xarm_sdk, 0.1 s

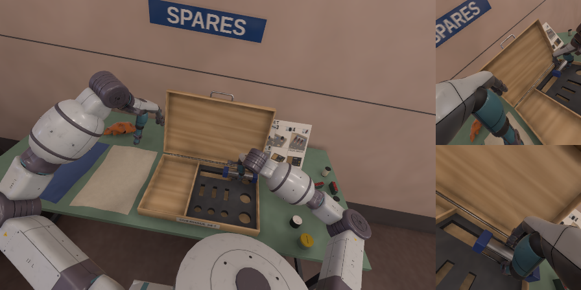R 778 -44 113, 0 0 -100, 100 -2 0, 32, tips 22 30 153, 30 82 155, 6 82 155. L 681 378 381, 1 0 -100, -94 33 -1, 119, tips 21 14 152, 30 -130 154, 6 -130 154. Base. Camera 62 102 928, 74 0 -67, 11 -98 13
right.set_servo_cartesian([778.3, -43.8, 113.3, -179.9, 0.1, 89.0])
right.set_gripper_position(226)
right.move_thumb(21.7, 30.0, 152.9)
right.move_index(30.2, 81.6, 154.9)
right.move_middle(6.4, 82.5, 154.6)
left.set_servo_cartesian([680.7, 377.5, 381.5, -179.6, 0.0, -109.5])
left.set_gripper_position(850)
left.move_thumb(21.4, 13.7, 151.9)
left.move_index(29.9, -129.6, 153.6)
left.move_middle(5.8, -130.1, 154.5)
base.move(0.0, 0.0, 0.0)

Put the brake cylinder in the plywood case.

right.set_servo_cartesian([788.4, 3.2, 115.3, -180.3, -0.2, 89.5])
right.set_gripper_position(120)
right.move_thumb(24.4, 58.3, 144.2)
right.move_index(29.7, 61.1, 148.6)
right.move_middle(6.6, 72.8, 151.3)
left.set_servo_cartesian([680.3, 377.6, 381.6, -179.5, 0.0, -109.5])
left.move_thumb(21.5, 13.6, 151.9)
base.move(0.1, -0.1, 0.0)
